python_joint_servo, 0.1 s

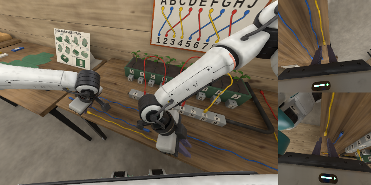R joints 109 11 -121 125 -63 89 35, 215 -190 52, -26 -59 -77, 91 -41 0, 23. L joints 100 39 -111 121 -107 99 -32, 419 256 50, 21 45 -87, -91 41 0, 23. Torso joints 317. Base. Camera 149 -4 464, 67 -3 -74, -5 -100 0
right.servo_j([1.909, 0.195, -2.116, 2.186, -1.105, 1.553, 0.604])
right.gripper.move(0.023)
left.servo_j([1.746, 0.677, -1.929, 2.111, -1.863, 1.730, -0.567])
left.gripper.move(0.023)
torso.move(0.317)
base.move(0.000, 0.000, 0.000)

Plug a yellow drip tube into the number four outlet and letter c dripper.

right.servo_j([1.911, 0.196, -2.115, 2.187, -1.105, 1.552, 0.605])
left.servo_j([1.746, 0.676, -1.927, 2.111, -1.860, 1.731, -0.565])
